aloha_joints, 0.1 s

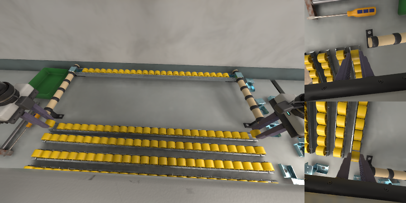R joints 9 85 -18 119 81 -84 121, 340 -411 68, 0 1 -100, 100 0 0, 24. L joints 26 92 -39 113 87 -77 -68, 343 457 68, 0 -1 -100, 100 0 0, 24. Torso joints 386. Base. Head 3 54. Camera 143 4 525, 58 3 -81, 5 -100 0
[0.448, 1.607, -0.682, 1.975, 1.513, -1.338, -1.180, 0.19, 0.158, 1.475, -0.319, 2.081, 1.415, -1.474, 2.115, 0.19, 0.386, 0.000, 0.000, 0.000, 0.050, 0.949]

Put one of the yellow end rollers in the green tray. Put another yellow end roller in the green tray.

[0.509, 1.616, -0.604, 1.939, 1.564, -1.471, -1.252, 0.00, 0.315, 1.314, -0.306, 2.049, 1.478, -1.647, 2.184, 0.00, 0.385, 0.000, 0.000, 0.000, 0.052, 0.949]
